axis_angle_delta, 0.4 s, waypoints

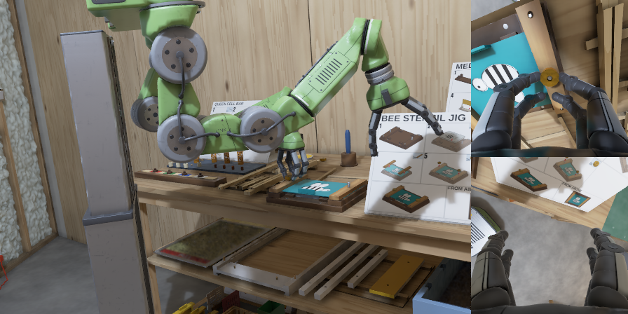R 580 -197 246, 34 0 -94, 83 -47 30, 126, tips 18 -74 147, 18 74 147, -18 74 147, -18 -74 147. L 444 294 65, 0 0 -100, -38 92 0, 24, tips 18 20 147, 18 -20 147, -18 -14 144, -18 12 144. Base. Camera 33 -1184 461, 14 97 -20, 98 -17 -10

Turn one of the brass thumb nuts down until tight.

right thumb: 0.0 0.0 0.0; index: 0.0 0.0 0.0; middle: 0.0 0.0 0.0; ring: 0.0 0.0 0.0
left position: -0.2 -1.6 -0.1; rotation: 0.00 0.00 -1.00 55.1; gripper: 0.8; thumb: 0.0 -1.5 -0.6; index: 0.0 2.2 -0.9; middle: 0.0 1.2 -0.6; ring: 0.0 -1.2 -0.6
base: 0.0 0.0 0.0
